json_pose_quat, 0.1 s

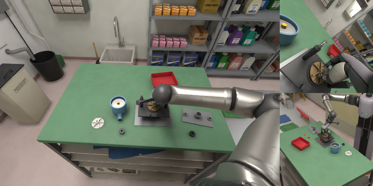R 477 -251 91, 0 0 -100, 91 -41 0, 6, tips 13 25 105, 13 50 106, 6 37 54, -8 35 48. Base. Head -22 48. Camera 126 -33 619, 62 -25 -74, -38 -93 0
{"arm": {"position": [0.477, -0.251, 0.091], "rotation": [0.002, -0.839, -0.545, 0.000], "gripper": 0.006, "thumb": [0.013, 0.025, 0.105], "index": [0.013, 0.050, 0.106], "middle": [0.006, 0.037, 0.054], "ring": [-0.008, 0.035, 0.048]}, "base": [0.000, 0.000, 0.000], "head": [-0.385, 0.837]}

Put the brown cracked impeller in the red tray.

{"arm": {"position": [0.477, -0.250, 0.107], "rotation": [0.001, -0.839, -0.545, -0.002], "gripper": 0.000, "thumb": [0.014, 0.041, 0.100], "index": [0.015, 0.034, 0.100], "middle": [0.006, 0.038, 0.053], "ring": [-0.008, 0.036, 0.047]}}
